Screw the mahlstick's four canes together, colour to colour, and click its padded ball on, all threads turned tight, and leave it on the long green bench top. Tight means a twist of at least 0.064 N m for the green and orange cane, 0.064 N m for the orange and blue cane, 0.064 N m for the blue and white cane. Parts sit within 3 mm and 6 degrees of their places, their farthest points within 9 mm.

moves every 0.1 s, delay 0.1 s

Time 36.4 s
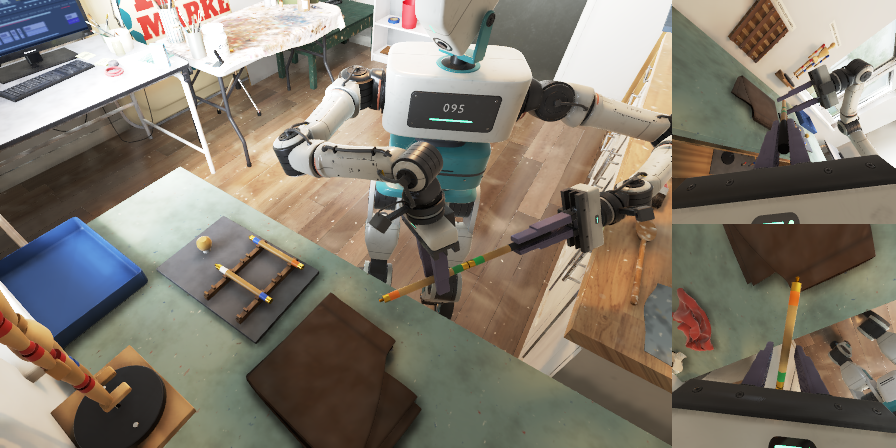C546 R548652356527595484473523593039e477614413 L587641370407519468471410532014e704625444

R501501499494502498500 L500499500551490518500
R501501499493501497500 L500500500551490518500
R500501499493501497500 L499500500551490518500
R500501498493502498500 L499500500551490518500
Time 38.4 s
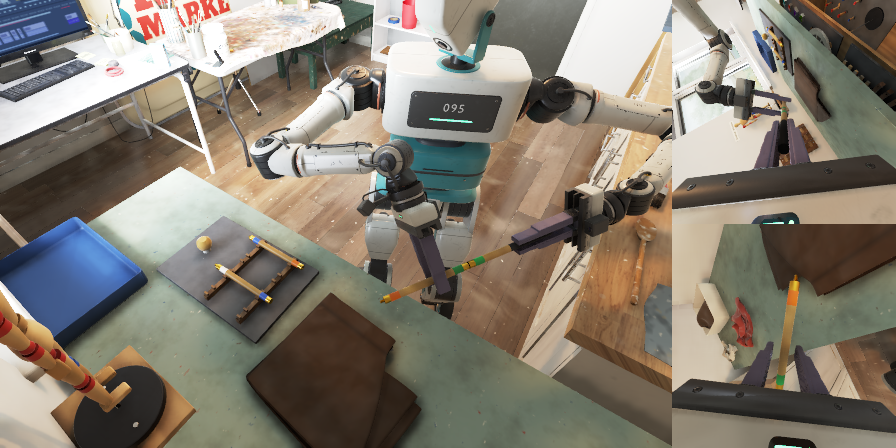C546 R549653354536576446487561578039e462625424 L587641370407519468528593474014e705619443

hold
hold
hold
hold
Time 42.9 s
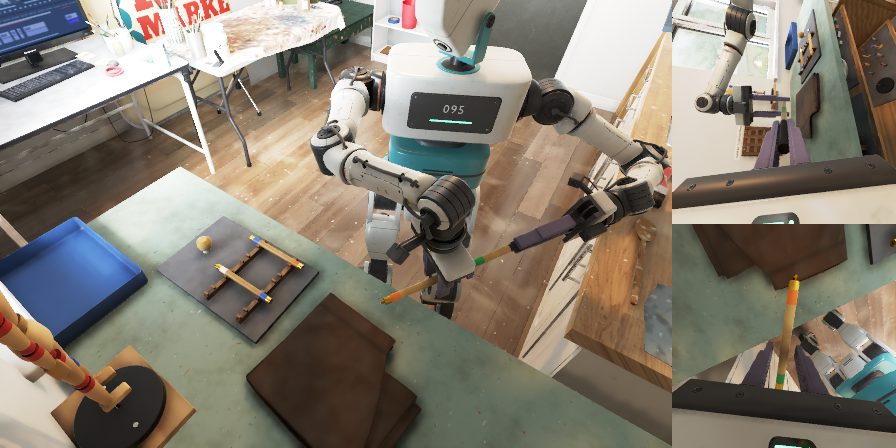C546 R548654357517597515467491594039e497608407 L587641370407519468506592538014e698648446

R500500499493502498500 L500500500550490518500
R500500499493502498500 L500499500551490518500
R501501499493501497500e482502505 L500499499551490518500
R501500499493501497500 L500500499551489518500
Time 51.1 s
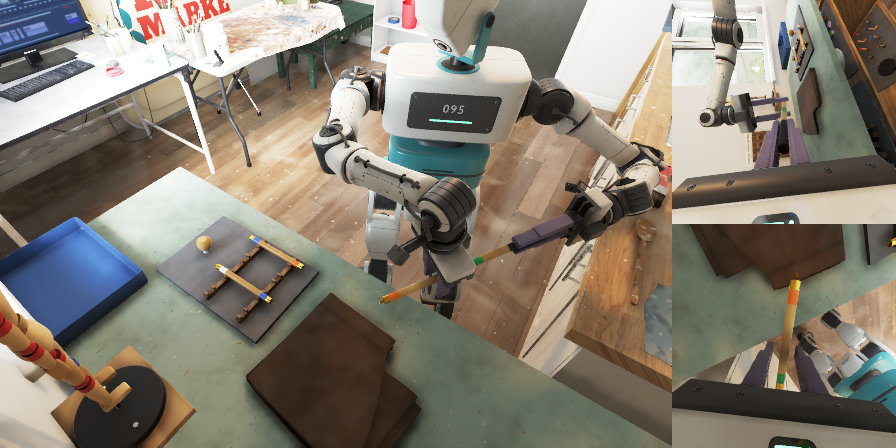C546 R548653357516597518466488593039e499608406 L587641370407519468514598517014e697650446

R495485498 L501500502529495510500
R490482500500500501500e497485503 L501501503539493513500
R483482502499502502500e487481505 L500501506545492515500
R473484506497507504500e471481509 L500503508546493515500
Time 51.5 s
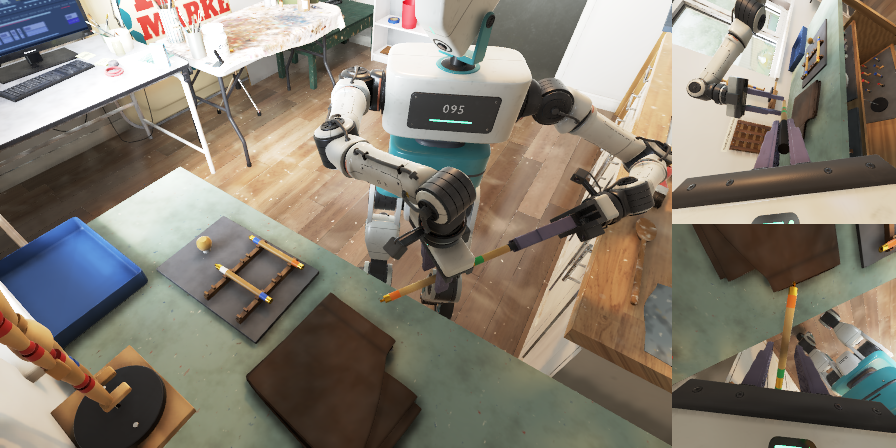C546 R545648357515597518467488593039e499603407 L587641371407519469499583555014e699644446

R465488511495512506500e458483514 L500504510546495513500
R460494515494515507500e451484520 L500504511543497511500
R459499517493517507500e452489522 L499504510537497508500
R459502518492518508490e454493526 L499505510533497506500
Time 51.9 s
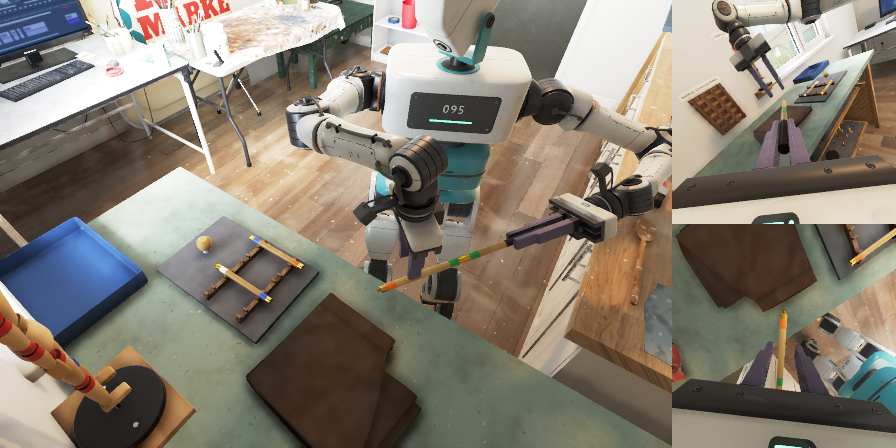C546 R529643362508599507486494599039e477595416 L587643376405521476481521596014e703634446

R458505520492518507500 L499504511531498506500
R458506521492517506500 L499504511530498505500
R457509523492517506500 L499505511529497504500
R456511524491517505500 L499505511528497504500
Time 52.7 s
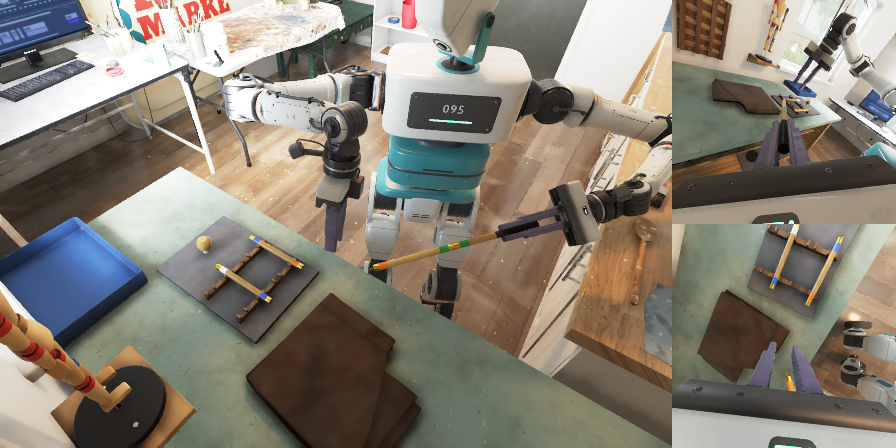C546 R494650380490598481533521592029e446599442 L587647384404525487474442577014e705626446

R459519527492512502500e477513550 L499503507526494504500
R461521527493511502500 L499503506527493504500
R462524528495509501500 L500502505528493504500
R466527528496506501500 L500501503529493504500
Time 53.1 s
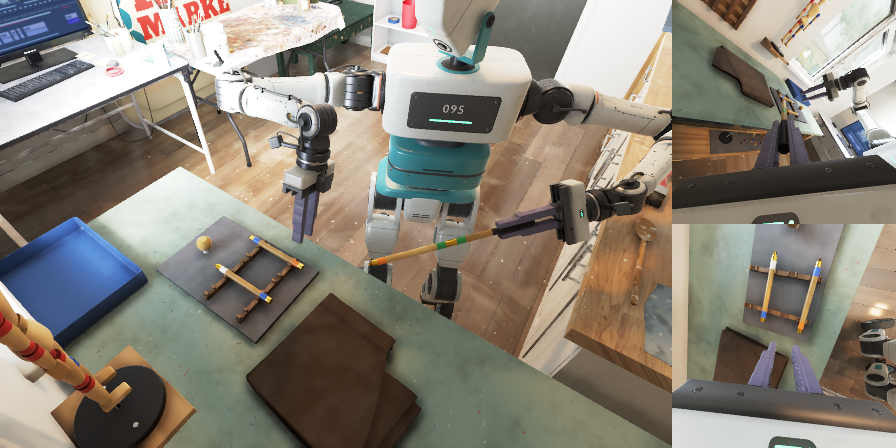C546 R476658392483594472548533581029e436606464 L586649388404525488472415545014e705622447

R471530528497504501500 L500501502531492504500
R480530524 L500500501531492504500
R490528517500501500500 L500500500528492504500
R497522510 L500500499522494503500
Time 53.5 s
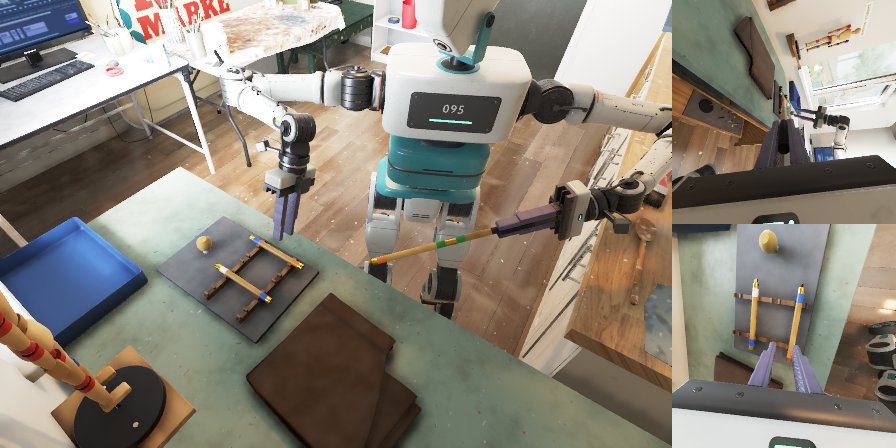C546 R464670403480593468553537576029e433613486 L586649389404525488475403500014e706620447

R501515506 L499500499514496502500
R502508503 L499500500507498502500
L500500500503499501500
hold
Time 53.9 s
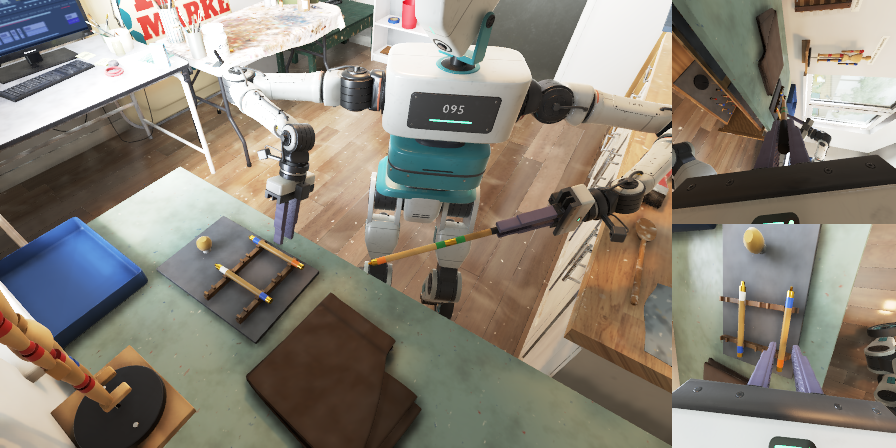C546 R463678407480593469554537576029e434614489 L586649389404525487479406475014e706620447

hold
hold
R499504498
R498509495
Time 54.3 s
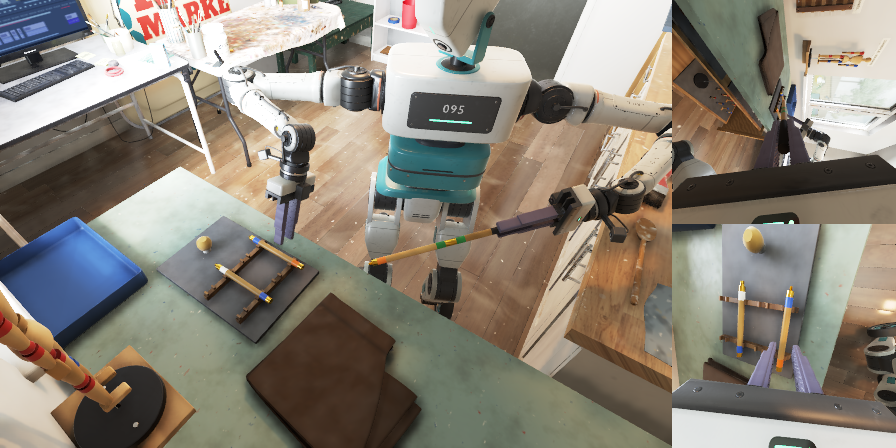C546 R463678406480593469554537576029e434614489 L586649388404525487479406474014e706620447

R497516493
R496521492
R495520493
R496517494
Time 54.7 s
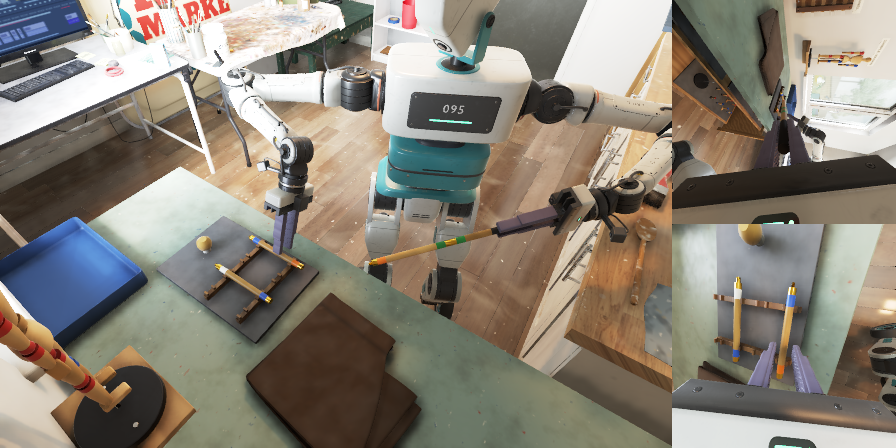C546 R462685403480593469554537576029e433615487 L586649388404525487479406474014e706620447

R498511496
R499507498
hold
R500501500
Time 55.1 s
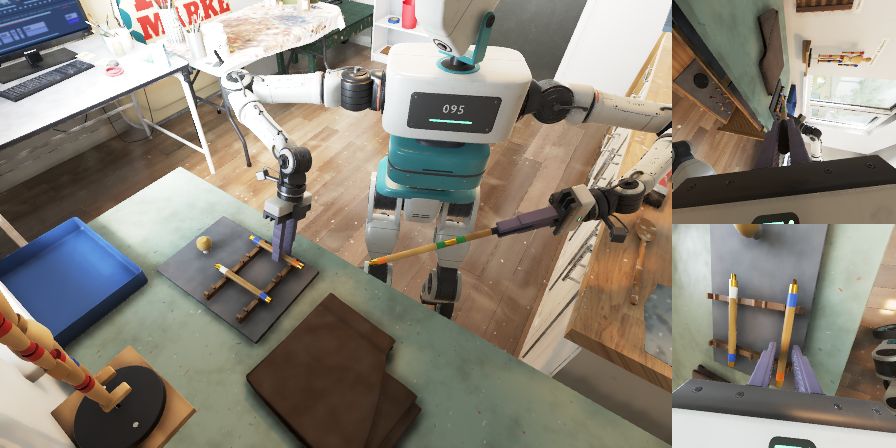C546 R461690402480593469554537576029e433615485 L586649388404525487479406474014e706620447

R500500500500499500479
hold
hold
hold
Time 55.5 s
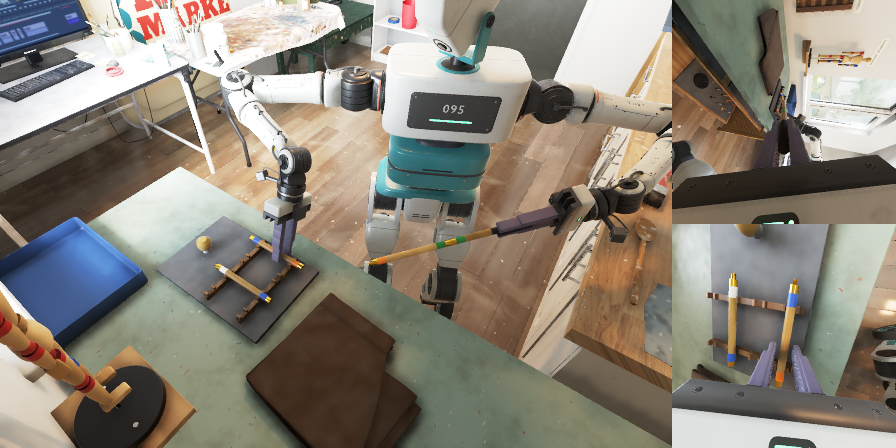C546 R461690402480593469553537576029e433615485 L586649388404525487479406474014e706620447

hold
hold
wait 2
R500497500 L499498501505499502500
R500494500 L499497501512497503500
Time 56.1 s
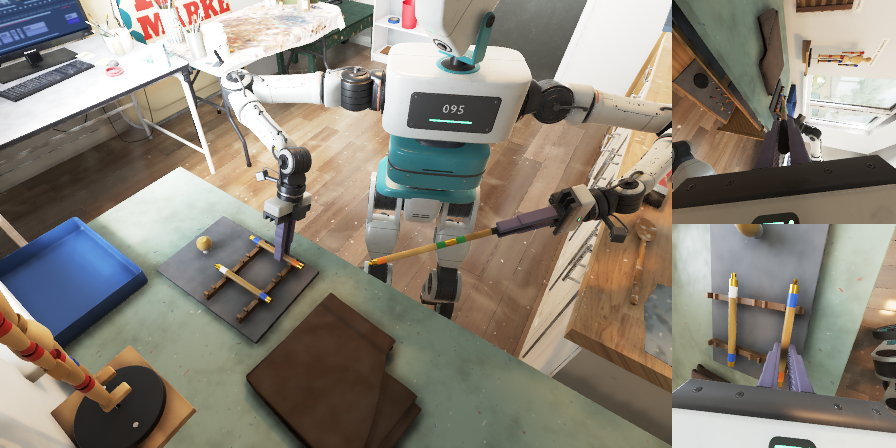C546 R461690402480593469553537576013e433615485 L586649388404525487479406474014e706620447

R500489500 L498495502523495504500
R500484500 L497493502533493506500
R501479499 L497491503541491508500
R501477498499500499500 L497491504546490508500
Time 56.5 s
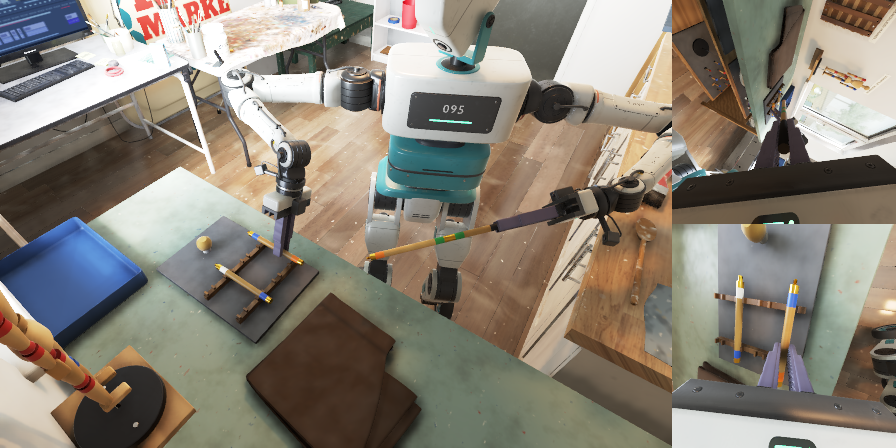C546 R461684402480593469553537576013e433615486 L585647389403523489489423437014e706620447

R502476497499497499500 L497491504548490508500
R504476495498494499500 L496490503549491508500
R506477493497491498500 L496490503549492508500
R508478492496488498500 L497490503548492508500
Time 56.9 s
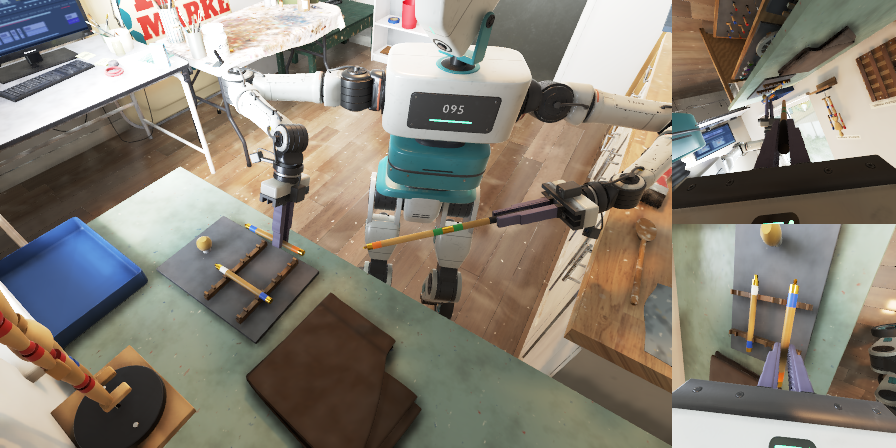C546 R463674400484592465549538579013e433614487 L584643391402520490507484402014e706619447

R510480490494485497500 L497490504547492507500
R511481489493484497500 L496491504547492507500
R513482488493483497500 L497492503547493507500
R515482487492483498500 L498493502547493507500
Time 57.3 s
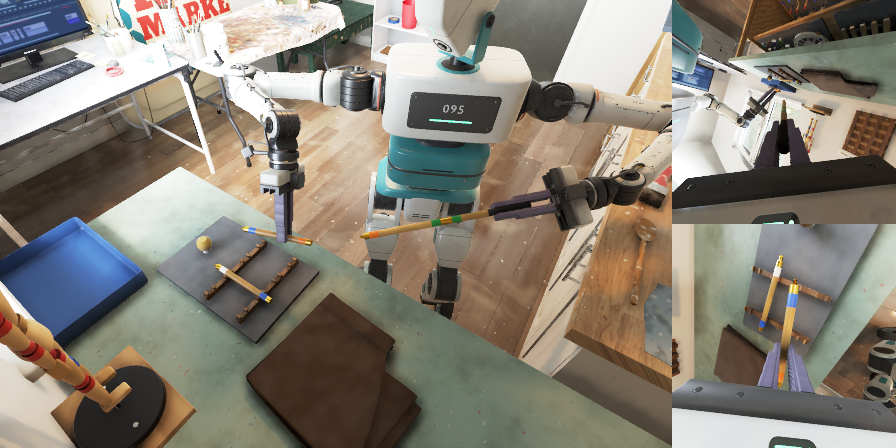C546 R467665396497589455532543584013e434614491 L582639393402517491517553417014e706618447

R518482485490482498500 L498494501544494506500
R521483484490482498500 L498496501538495504500
R527484482490484499500 L499498501528496503500
R532485481491487499500 L500499500518497502500
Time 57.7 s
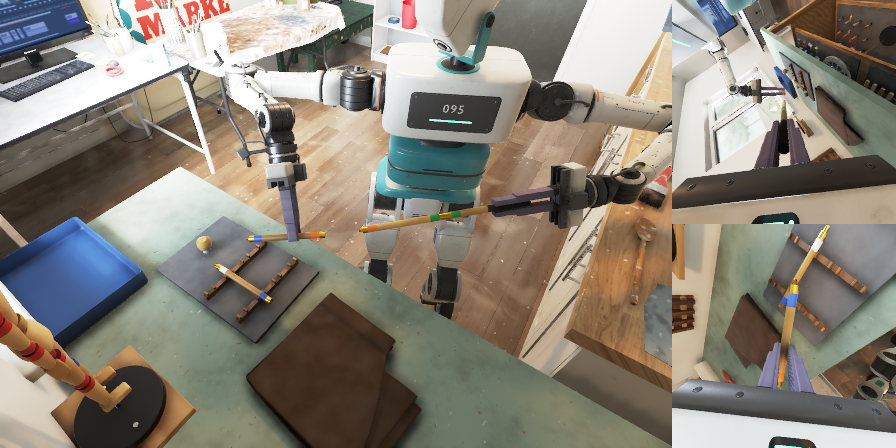C546 R475657389513582444511555583013e434614494 L582637393401515492517592464014e706618447

R532488486495492499500 L500500500509499501500
R528492492498496500500
R519495496499499500500
R511497499
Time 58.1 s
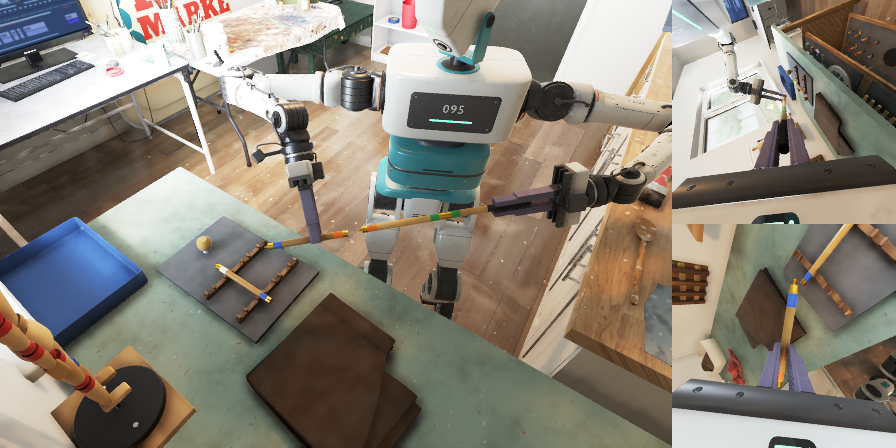C546 R488653384519578441502560580013e433613486 L582637393401515492516596476014e706618447

R506499500
hold
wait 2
R500500501
R500499502
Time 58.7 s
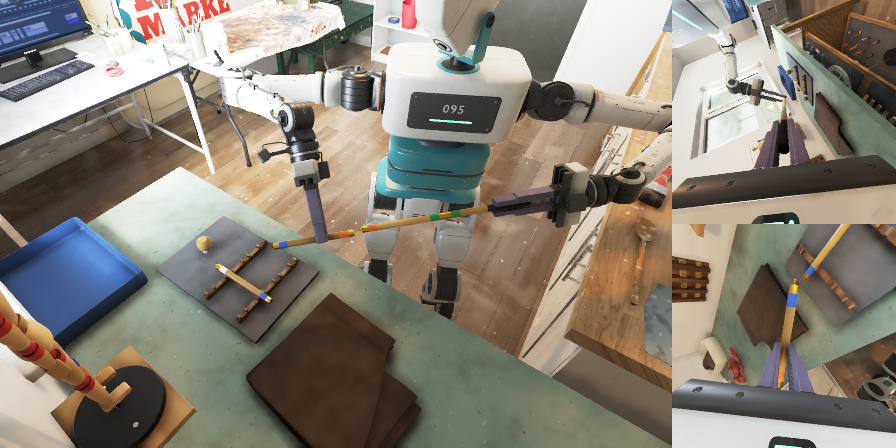C546 R490652384519578441503560580013e433612483 L582637393401515492516595475014e706618447

R501499503
hold
R503499501
R504499501
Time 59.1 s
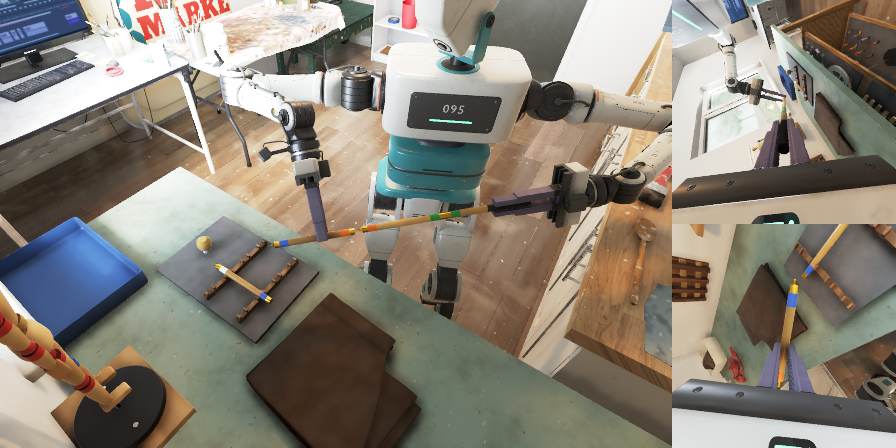C546 R491652385519578441503560580013e433612484 L582637393401515492516595475014e706618447

R506499501
R506499500
R506499500
R505499501
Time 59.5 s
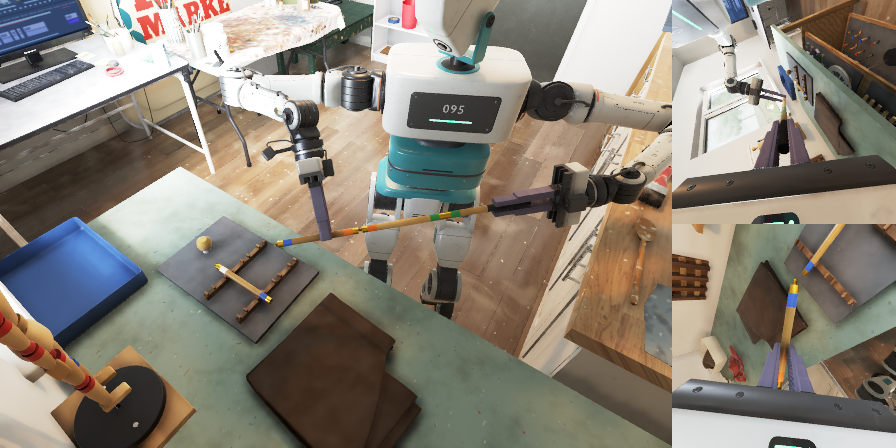C546 R493652385519578441503560580013e433612482 L582637393401515492516595475014e706618447

R504499501
R503499500 L500500500498500501500
R503500500502500500500 L499500500489501500500
R502500500503499500500 L499500500477503498500
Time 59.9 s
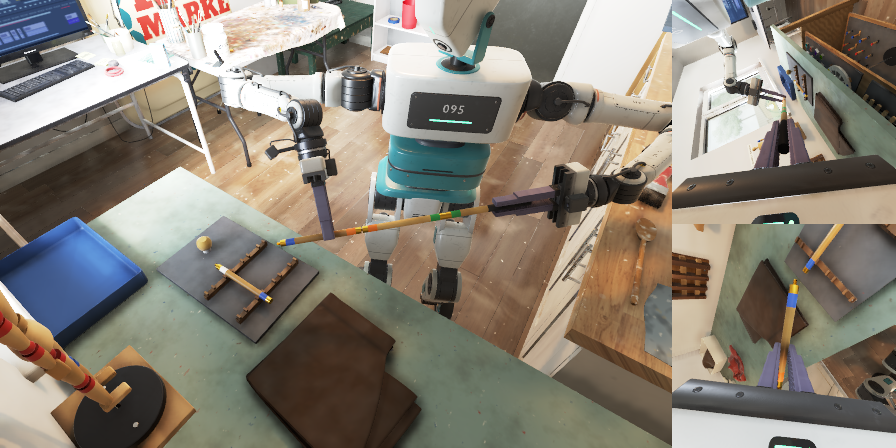C546 R494652385519578441503560580014e433612480 L582637393401515492516595472014e706618447

R502500500505499500500 L498499500462505497500
R501500501507499500500 L498500500450507496500
R502500501508498500500 L499500500445508496500
R502500501508498500500 L499500499445508496500
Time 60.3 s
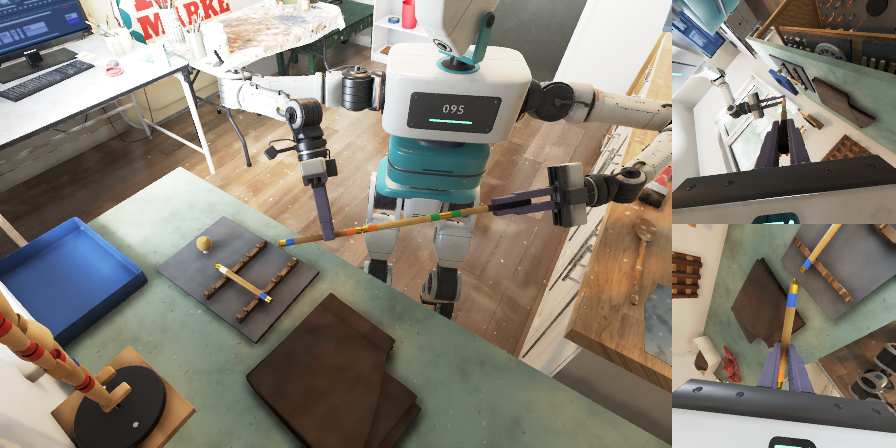C546 R494652385519582446501554584014e434611477 L582637393401515492516569429014e706618447

R502500501508499500500 L499499500445508496500
R502500501507499500500 L499499500444508496500
R502500501507499500500 L499499500444508496500
R501500501508499500500 L498500500445508496500
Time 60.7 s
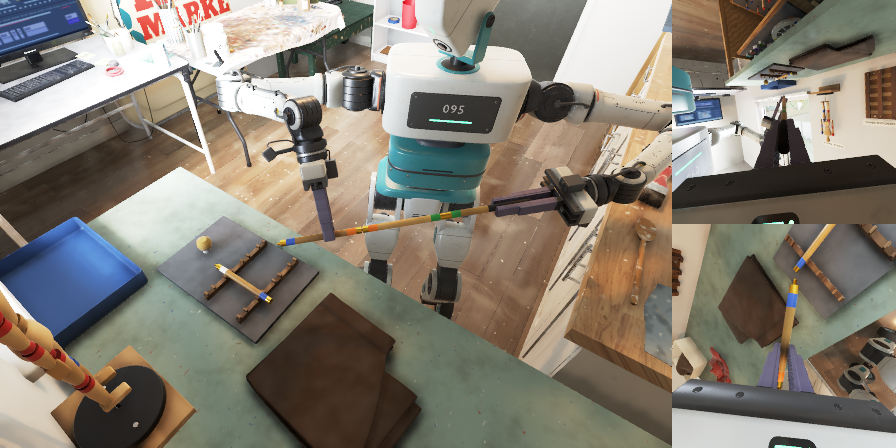C546 R494652385519588456499544590014e434609470 L582637393402515492507494400014e706618447

R501500500508498500500 L498500500445509496500
R502500500508498500500 L499499500444509496500
R502500501507499500500 L499499501444509496500
R502500501507499500500 L499500501445509496500
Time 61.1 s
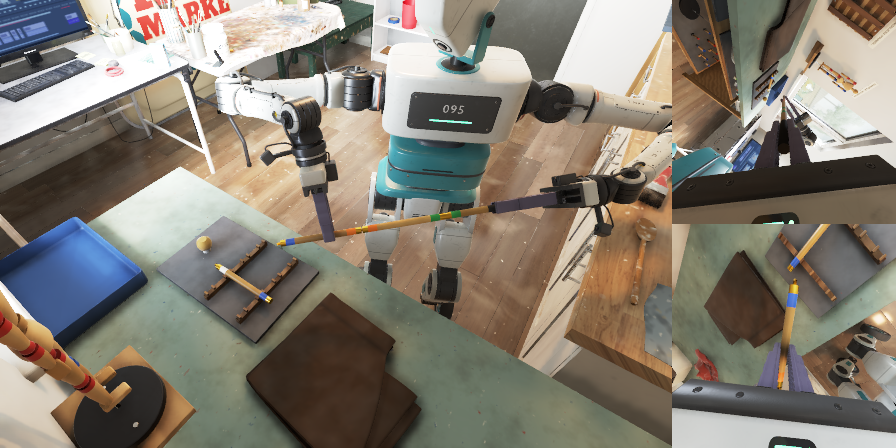C546 R494652385518593467497534594014e436608464 L582637393401515492493423437014e706619447

R501500501508498500500 L499500501445509496500
R501500501508498500500 L499500501444509496500
R502500500507499500500 L499500501444508495500
R502500501507499500500 L499500501445508495500
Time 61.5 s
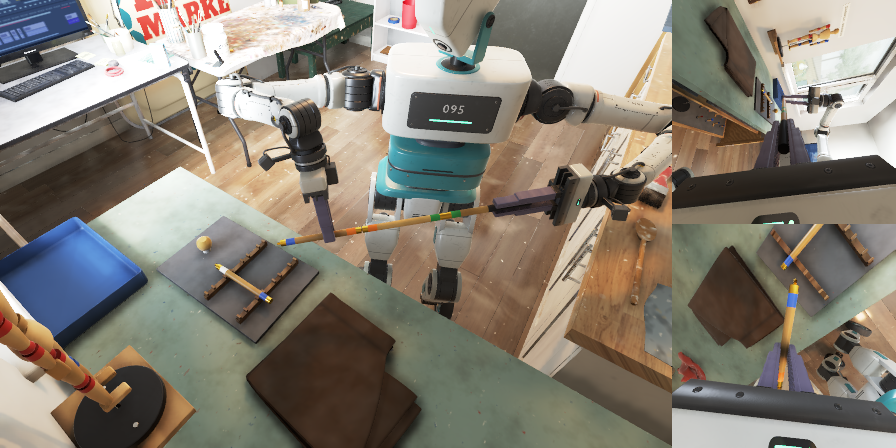C546 R494652386518596478496523597014e438606458 L582637393401515492484402516014e706620447

R502500501508498500500 L499500501445509495500
R502500501508499500500 L499500501445509495500
R502500501507499500500 L499500501445508496500
R502499501507498500500 L499500501445508496500e497525504
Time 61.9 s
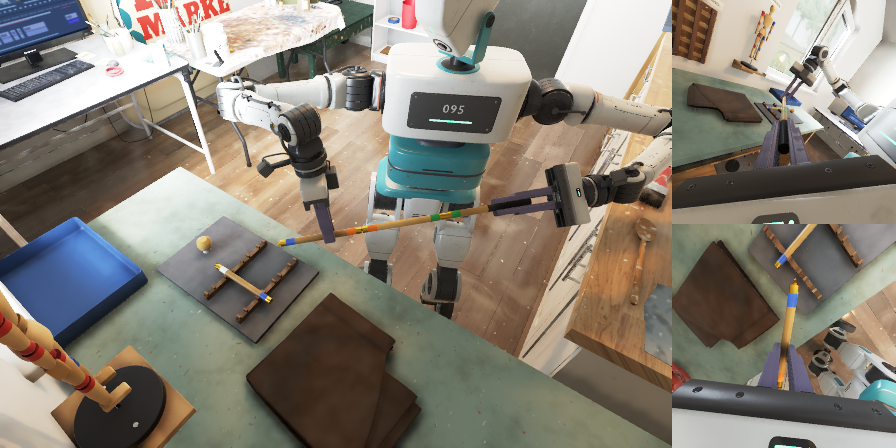C546 R494652386518598489494512599014e440605452 L582637393401515492485447583014e705623448

R502499501508498500500 L499500501445508495500
R502500500508499500500e508492487 L499500500445508495500
R502500501508499500500 L499501500445508495500
R502499501507499500500 L499500500445508495500
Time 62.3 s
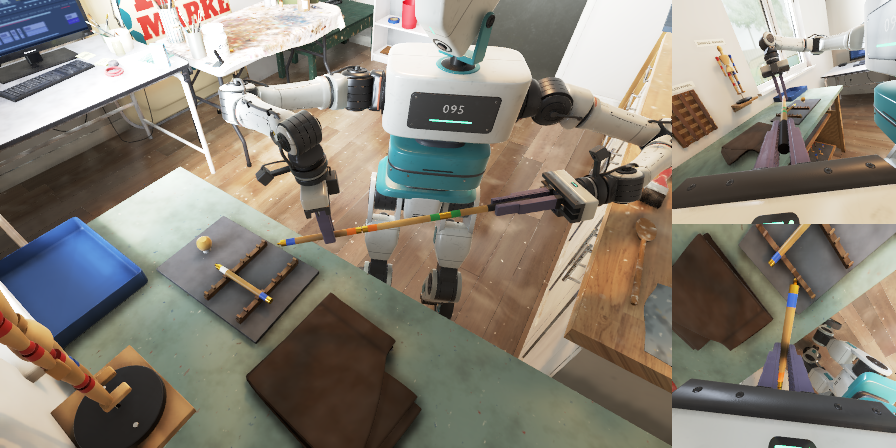C546 R494652386517599501492501600014e443603447 L582637393401515492496526596014e704634449

R502499501507499500500 L499500500445508495500
R501499500507499500500 L499501500446508496500
R501500500506499500500 L499501499456506497500
R501500501505499500500 L499500499469504497500e492514500
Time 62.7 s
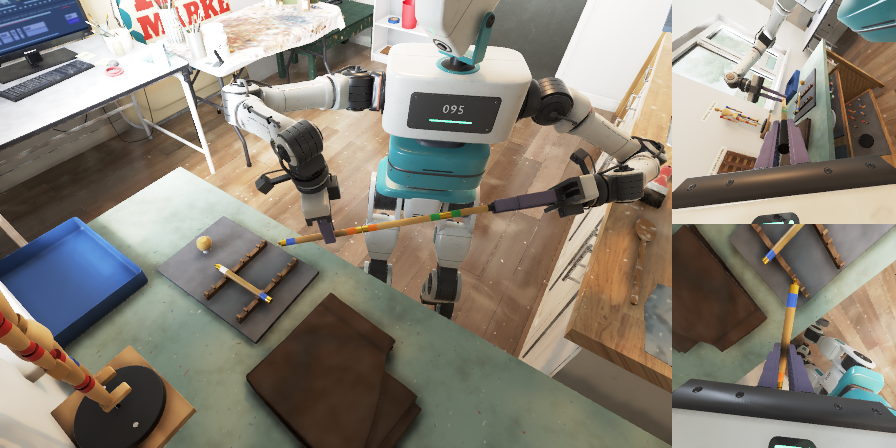C546 R494652386516598511490490599014e446602442 L582637393401515492509588547014e698650451

L499499500483502498500
L499500500
L499500500499500500500
hold
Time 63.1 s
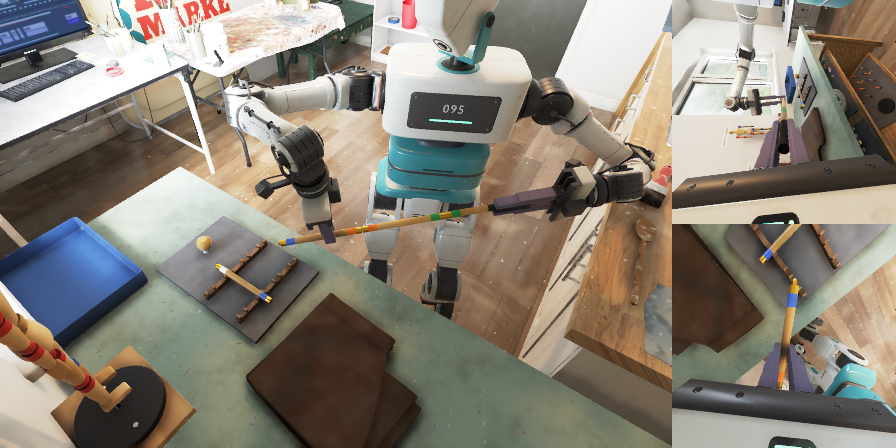C546 R494652386515598516490486598014e448602440 L582637394401515492513597519014e696654451

hold
R501500500500500500526
hold
hold
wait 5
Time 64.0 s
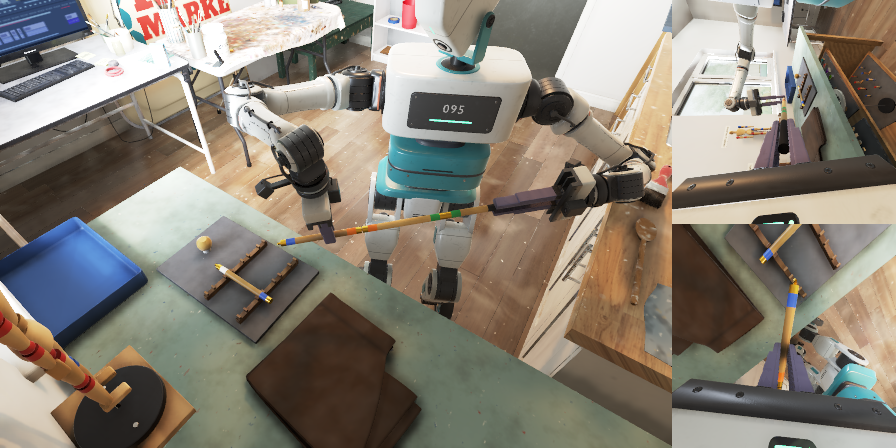C546 R494652386515598516490486598018e448602440 L582637393401515492513597518014e696654451

hold
hold
L500500499502499502500
R500500500499500500500 L500500499511498503500
R500500500497501500500 L500499500523497503500
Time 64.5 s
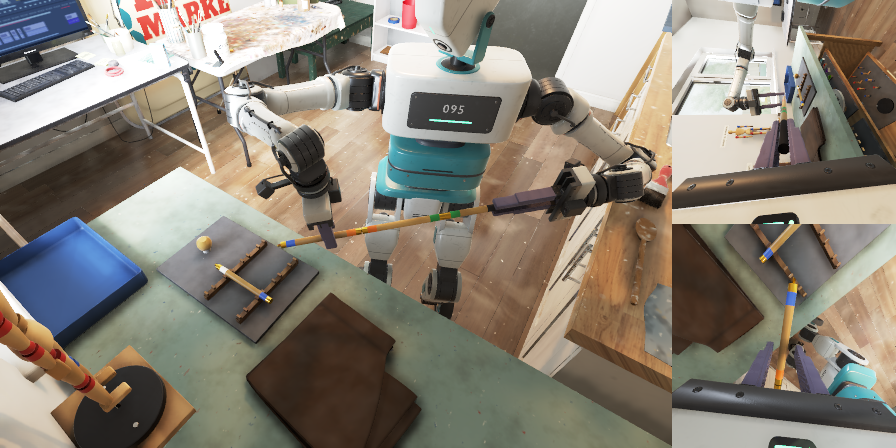C546 R495652386515598516490486598040e448602440 L582637393401515492513597520014e696654451

R500500500495501499500 L500499501538495504500
R500500500493501499500 L500500500549493505500
R500501500492501499500 L500500500553492505500e515466499
R501500499492501499500 L500499500554492505500
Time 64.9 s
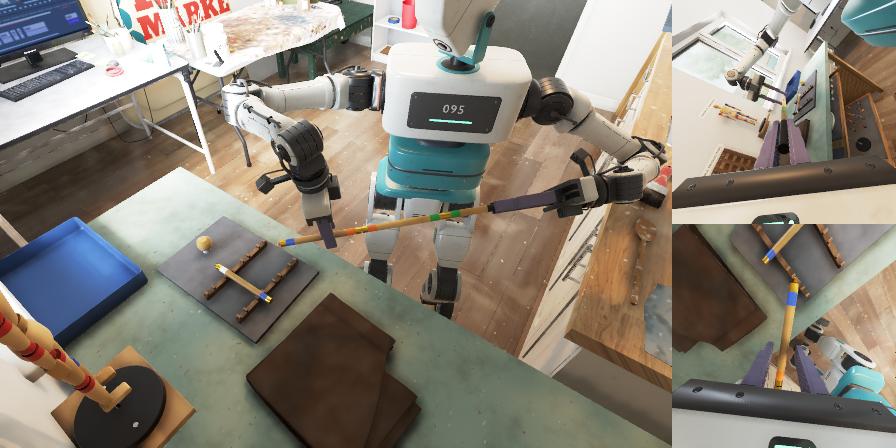C546 R495652386516598507491494599040e444603445 L582637393401514492504567574014e701642450

R501501499493501499500 L500500500554492505500
R500501499493501500500 L500500500554492505500
R500501500493501500500 L500499500554492505500
R500501499493501499500 L500499500554492505500
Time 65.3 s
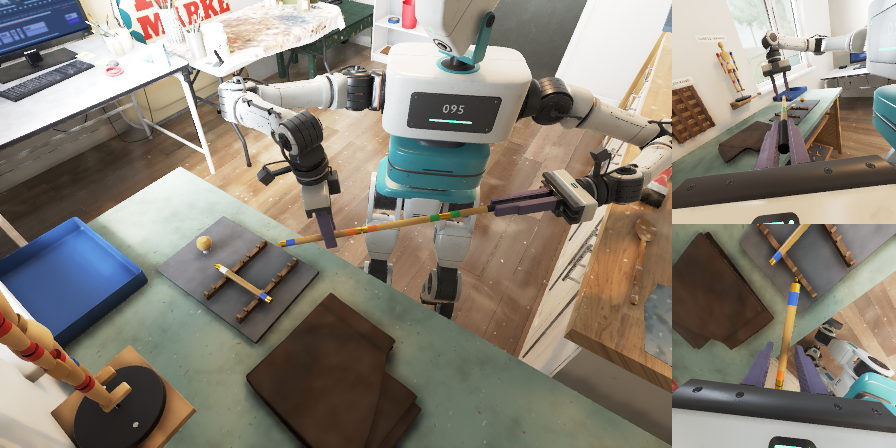C546 R495652386517599497492504600040e442603448 L582637393401515492492501600014e704631449

R500502499493502499500 L499500500554492505500
R500501499493502499500 L499500500554491506500
R500501499492501499500 L500499500554491506500
R500501499492501499500 L500500500555492505500
